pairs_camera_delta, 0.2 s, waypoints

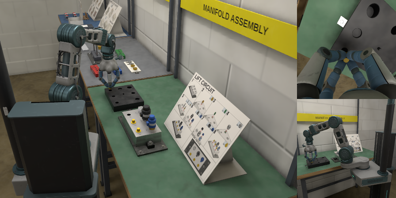R -220 -84 1617, 0 87 49, 15 49 -86, 8, tips 0 -14 157, 13 0 157, 0 13 157, -14 0 157. Base. Camera 1701, 1 -87 -49

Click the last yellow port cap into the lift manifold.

position x=+16 y=+6 z=-38 rotation rx=+0.0 ry=+1.7 rz=+1.0 grip=-8 thumb thumb_x=+0 thumb_y=+11 thumb_z=-6 index index_x=-18 index_y=+0 index_z=-11 middle middle_x=+0 middle_y=-18 middle_z=-10 ring ring_x=+18 ring_y=+0 ring_z=-10 | base forward=+0 left=+0 turn_left=+0.0
